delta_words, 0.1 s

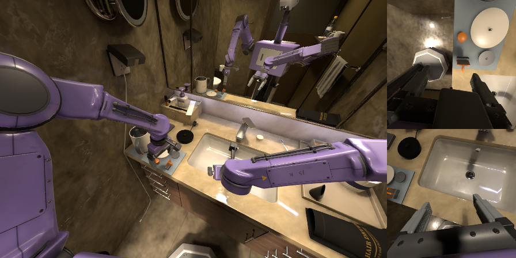R 120 501 281, 1 84 54, 100 0 -2, 94. L -148 524 353, -6 100 -5, 59 8 80, 94. Base. Head 7 43. Camera 1473, 0 68 73, 100 0 0

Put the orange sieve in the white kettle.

R right 0 L right 1 down 8 away 21 tipaway 4 ccw 9 E499500
